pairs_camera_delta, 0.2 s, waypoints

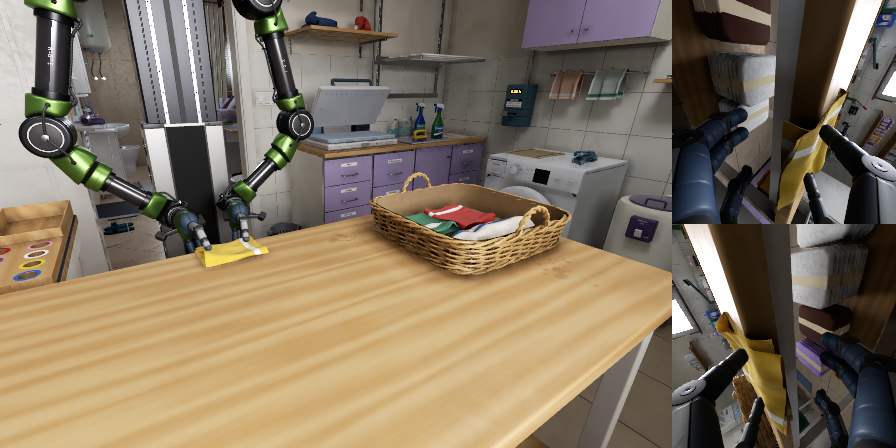R -340 85 913, 60 71 -38, -28 63 73, 79, tips 0 -48 145, 12 48 147, -12 48 147. L -255 65 963, 30 77 -56, 28 -63 -73, 78, tips 0 48 146, 12 -48 147, -12 -47 147. Base. Camera 1263, 0 -93 -36

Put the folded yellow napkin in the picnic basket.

R: position x=-3 y=+0 z=+4 rotation rx=+0.2 ry=-0.1 rz=+0.4 grip=-15 thumb thumb_x=+0 thumb_y=+4 thumb_z=+0 index index_x=+0 index_y=+0 index_z=+0 | L: position x=-1 y=+0 z=+3 rotation rx=+0.6 ry=+0.0 rz=-0.1 grip=-14 thumb thumb_x=+0 thumb_y=-4 thumb_z=+1 index index_x=+0 index_y=+0 index_z=+0 middle middle_x=+0 middle_y=-1 middle_z=-1 | base forward=+0 left=+0 turn_left=+0.0
